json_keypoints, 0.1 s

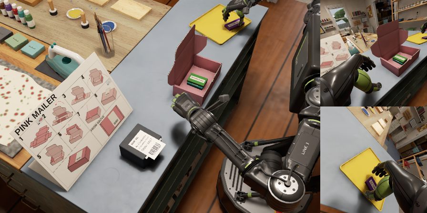R 370 -421 942, -6 -13 -99, 96 -28 -2, 59, tips 15 10 125, 21 84 125, 4 84 125, -12 84 121, -28 86 109. L 448 198 994, -2 -49 -87, -83 50 -26, 52, tips 15 -14 124, 21 -80 126, 4 -81 126, -12 -81 122, -28 -83 109. Base. Camera 341 941 1955, 18 -59 -79, -96 -28 -1
{"right": {"points": [377.8, -405.3, 1060.9, 332.7, -409.9, 943.0, 408.2, -432.2, 941.3], "thumb": [15.3, 9.9, 124.6], "index": [21.2, 83.6, 125.5], "middle": [4.2, 83.7, 125.1], "ring": [-12.3, 84.3, 121.4], "little": [-28.1, 86.3, 109.4]}, "left": {"points": [450.7, 256.5, 1099.0, 418.2, 216.2, 985.0, 477.4, 180.1, 1003.4], "thumb": [15.0, -13.6, 124.5], "index": [21.4, -80.3, 125.6], "middle": [4.0, -80.5, 125.6], "ring": [-12.3, -81.2, 121.9], "little": [-27.5, -83.0, 108.9]}, "base": [0.0, 0.0, 0.000]}

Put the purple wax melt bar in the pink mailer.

{"right": {"points": [379.3, -434.3, 1053.8, 334.1, -432.8, 935.9, 405.2, -466.6, 934.5], "thumb": [15.4, 10.0, 124.6], "ring": [-12.3, 84.2, 121.4], "little": [-28.0, 86.4, 109.4]}, "left": {"thumb": [15.2, -13.6, 124.5], "index": [21.3, -80.4, 125.6], "middle": [4.0, -80.3, 125.6], "ring": [-12.3, -81.0, 121.9], "little": [-27.6, -83.0, 108.9]}}
